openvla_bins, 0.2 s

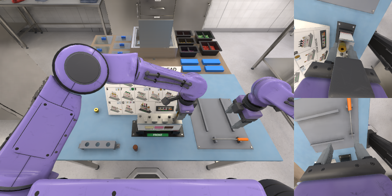R 394 95 566, 0 57 82, 0 82 -57, 67. L 157 75 594, 0 57 82, 0 82 -57, 36. Base. Head 0 55. Camera 694, 0 -57 -82

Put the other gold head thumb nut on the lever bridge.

128 128 128 128 128 128 181 126 116 112 128 127 127 124 128 128 128 128 128
